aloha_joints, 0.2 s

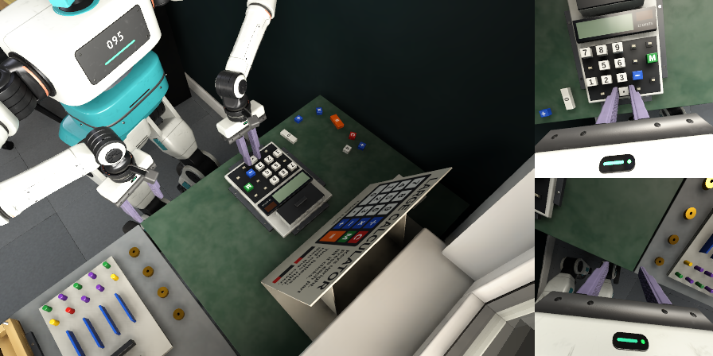R joints 95 61 -100 135 -93 84 -106, 320 -220 87, 0 0 -100, 0 -100 0, 70. L joints 98 26 -113 108 -101 65 68, 452 72 39, 19 -6 -98, -29 -96 0, 25. Torso joints 292. Base. Camera 830 -403 905, -30 43 -85, 85 52 -3
[1.707, 0.453, -1.970, 1.882, -1.756, 1.128, 1.188, 0.19, 1.651, 1.060, -1.741, 2.356, -1.617, 1.470, -1.848, 0.55, 0.292, 0.000, 0.000, 0.000]

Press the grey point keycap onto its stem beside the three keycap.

[1.704, 0.453, -1.972, 1.882, -1.759, 1.125, 1.190, 0.28, 1.651, 1.061, -1.741, 2.356, -1.617, 1.470, -1.848, 0.55, 0.292, 0.000, 0.000, 0.000]
